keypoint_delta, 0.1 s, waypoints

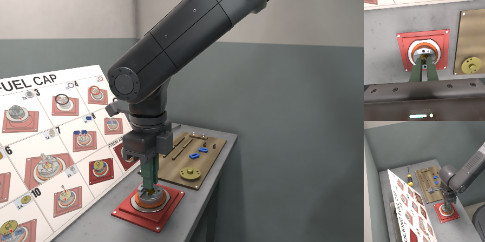R -59 290 409, 0 100 0, 39 0 92, 9. Base. Camera 344, 1 35 94, 100 -2 0

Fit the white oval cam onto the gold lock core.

R500506500502500504498500496 B500500500
